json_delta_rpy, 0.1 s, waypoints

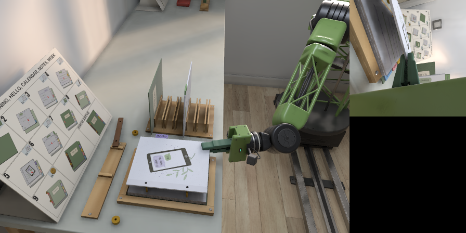R 1311 179 69, 84 -53 -3, 5 2 100, 3. Base. Camera 1727 563 659, -49 -59 -64, -77 64 1

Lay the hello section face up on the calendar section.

{"arm": {"position": {"x": -0.2, "y": -0.2, "z": 0.8}, "rotation": {"roll": -0.1, "pitch": -0.2, "yaw": 0.0}, "grip": 0.00}, "base": {"forward": -0.1, "left": -0.2, "turn_left": 0.0}}
